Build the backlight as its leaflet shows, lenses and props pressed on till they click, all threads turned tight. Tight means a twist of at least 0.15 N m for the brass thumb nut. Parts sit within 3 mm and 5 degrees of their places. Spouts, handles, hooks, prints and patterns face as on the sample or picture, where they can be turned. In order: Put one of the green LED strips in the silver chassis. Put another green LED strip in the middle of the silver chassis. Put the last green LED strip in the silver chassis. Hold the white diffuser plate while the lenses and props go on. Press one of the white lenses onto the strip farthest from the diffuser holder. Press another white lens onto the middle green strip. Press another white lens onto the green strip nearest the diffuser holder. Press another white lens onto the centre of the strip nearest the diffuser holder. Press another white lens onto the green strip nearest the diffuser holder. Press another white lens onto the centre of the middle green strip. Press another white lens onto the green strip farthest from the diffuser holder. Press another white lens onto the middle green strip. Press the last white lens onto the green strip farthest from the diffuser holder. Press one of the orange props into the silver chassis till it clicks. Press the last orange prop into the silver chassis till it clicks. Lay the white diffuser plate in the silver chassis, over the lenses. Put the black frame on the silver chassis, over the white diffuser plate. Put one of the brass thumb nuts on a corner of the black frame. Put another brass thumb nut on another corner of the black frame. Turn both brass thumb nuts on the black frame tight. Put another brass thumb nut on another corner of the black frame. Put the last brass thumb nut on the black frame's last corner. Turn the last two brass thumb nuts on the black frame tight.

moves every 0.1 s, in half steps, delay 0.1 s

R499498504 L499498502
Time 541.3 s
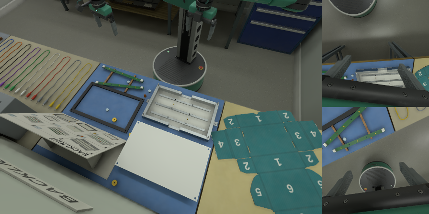C560 R428636442500600500421500561110e398592530 L545632422500600500580500440110e636591423

R499494504 L499494502
R499484502e501488496 L501484504e496486499
R501472503e501474496 L501470504e496472499
R501458504e501462496 L501458504e496460499
R501450504e501458496 L499450504e494456498
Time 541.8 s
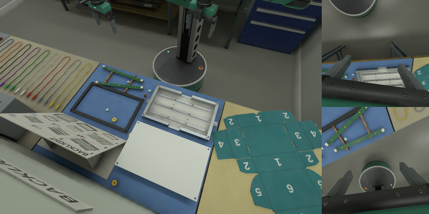C560 R428632442500600500421500561110e398589530 L545628422500600500580500440110e636588423

R499448502e503456497 L499448502e495454496
R499452502e501456496 L499450502e497454497
R499452502e501456496 L499452502e496454499
R501452504e501458498 L499454504e496456499
R501458504e501462498 L501458504e496460499
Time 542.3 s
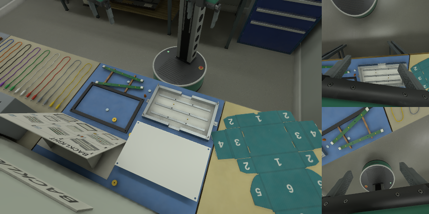C560 R428619442500600500421500561110e398577530 L545615422500600500580500440110e636576423

R499460504e501462498 L501458504e497460497
R499456502e501460496 L499454504e497456497
R499452502e501456496 L499454504e496452499
R501456504e501458496 L499456504e496454499
R501458504e501460498 L501456503e496458499
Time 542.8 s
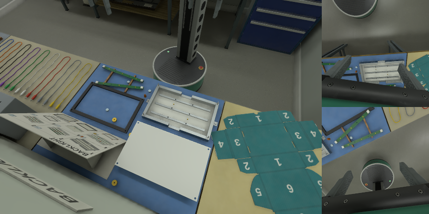C560 R428608442500600500421500561110e398566530 L545604423500600500580500440110e636565423

R499458504e501462496 L501456503e497460497
R499462504e501462498 L499462502e497458497
R499474504e501470498 L499474504e497466497
Le494480498
hold
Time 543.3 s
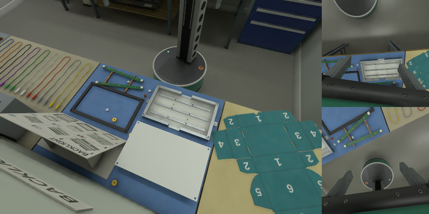C560 R428599442500600500421500561110e398556530 L545595423500600500580500440110e636555423

hold
R501496503
hold
hold
B504502501
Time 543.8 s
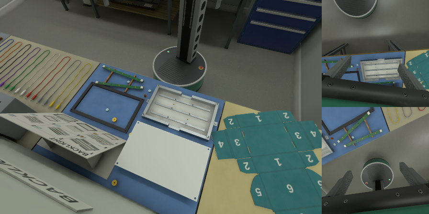C560 R428599442500600500421500561110e398555530 L545595422500600500580500440110e636554423

B510506504
B517511507
B524516510
R501500496 B532521512
B538524514
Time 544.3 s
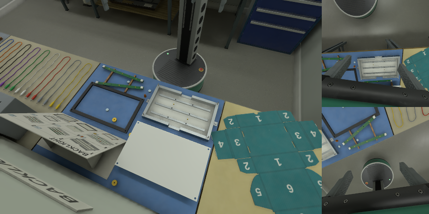C560 R430599431500600500419501559110e398555520 L547595413500600500581500442110e637554417

B543528517
B547531519
B551533520
B554535521
B556537522
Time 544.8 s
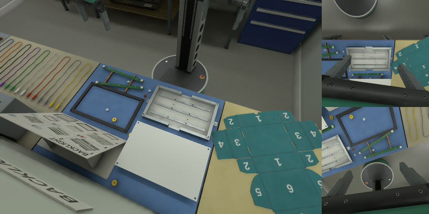C560 R437599394500600500416500554110e399555484 L554595385500600500585500447110e644554396

B557538523
B558538523
B558538523
B556537522
B553535521
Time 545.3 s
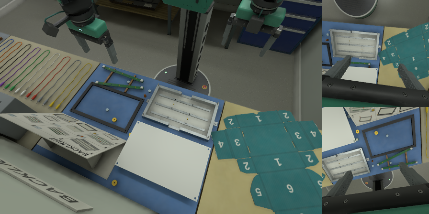C560 R449599350500600500412500547110e403555436 L567595350500600500589500454110e656554369

B550533520
B546530518
B541526516
B535523514
B529519512
